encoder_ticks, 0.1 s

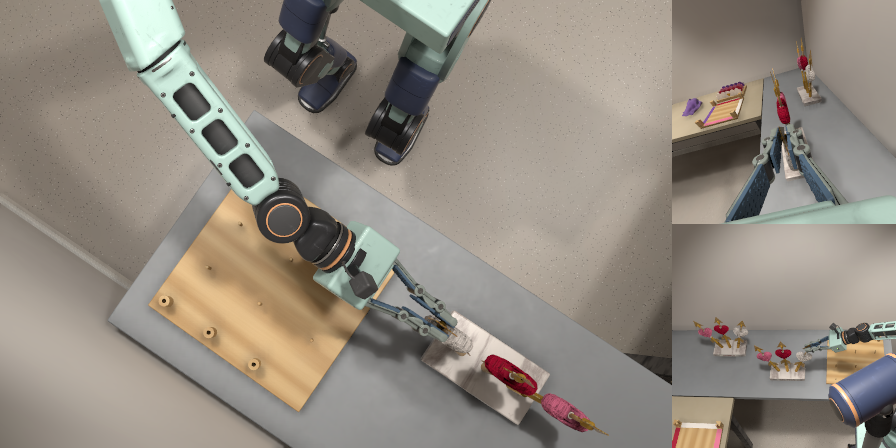R joints 33 66 67 116 22 15 73, 436 379 1022, -2 89 -45, 100 2 0, 11. Torso joints 410. Base. Camera 516 261 2158, -10 -6 -99, -57 82 0
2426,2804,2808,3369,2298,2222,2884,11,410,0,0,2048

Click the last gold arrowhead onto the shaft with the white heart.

2421,2810,2804,3367,2297,2219,2882,0,410,0,0,2048
